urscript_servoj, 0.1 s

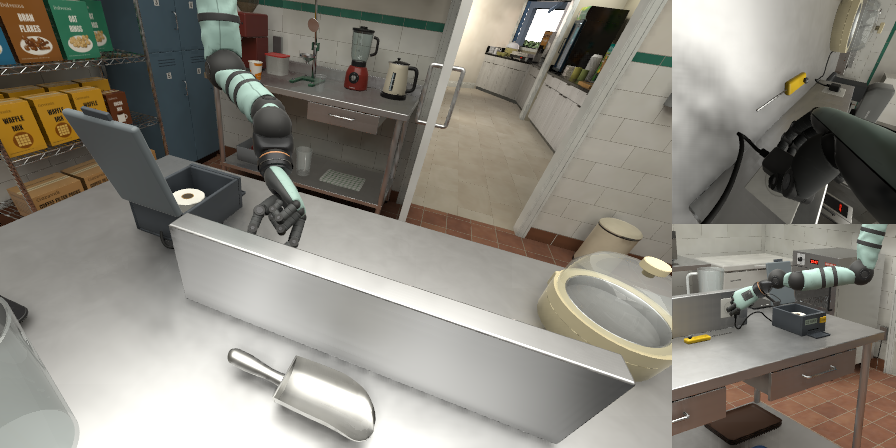R joints 35 3 87 21 -35 -82, 365 -402 92, -15 -84 -52, 97 -2 -26, 31, tips 14 22 124, 23 70 125, 5 66 126, -12 43 56, -28 40 50. Torso joints 589. Base. Camera 582 -765 441, -20 80 -57, 94 33 12
servoj([0.6055, 0.0452, 1.5233, 0.3716, -0.6108, -1.4387])
rq_move(172)
set_thumb([0.014, 0.022, 0.124])
set_index([0.023, 0.070, 0.125])
set_middle([0.005, 0.066, 0.126])
set_ring([-0.012, 0.043, 0.056])
set_little([-0.028, 0.040, 0.050])
set_torso([0.589])
set_base([0.000, 0.000, 0.0000])

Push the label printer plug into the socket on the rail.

servoj([0.6138, 0.0542, 1.5158, 0.3672, -0.6136, -1.4606])
rq_move(211)
set_thumb([0.021, 0.072, 0.099])
set_index([0.021, 0.044, 0.115])
set_middle([0.005, 0.037, 0.110])
